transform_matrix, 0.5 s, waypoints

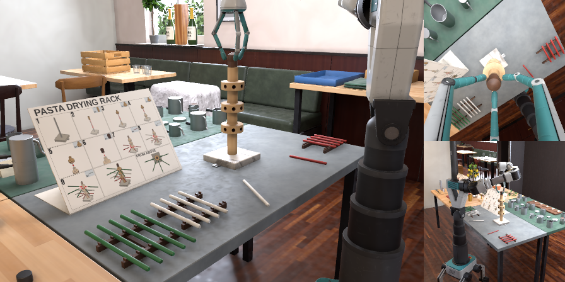R 467 -238 370, 0 0 -100, -100 5 0, 45, tips 0 -29 200, 25 14 199, -25 15 199. Base. Camera 172 1029 470, 27 -92 -29, -96 -28 -1
matrix: -0.049 -0.999 -0.005 0.467 -0.999 0.049 -0.002 -0.238 0.002 0.005 -1.000 0.370; gripper: 0.045; thumb: 0.000 -0.029 0.200; index: 0.025 0.014 0.199; middle: -0.025 0.015 0.199
base: 0.000 0.000 0.000

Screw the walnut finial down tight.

matrix: 0.940 -0.342 -0.001 0.467 -0.342 -0.940 -0.001 -0.238 -0.001 0.001 -1.000 0.369; thumb: 0.000 -0.028 0.199; index: 0.025 0.015 0.199
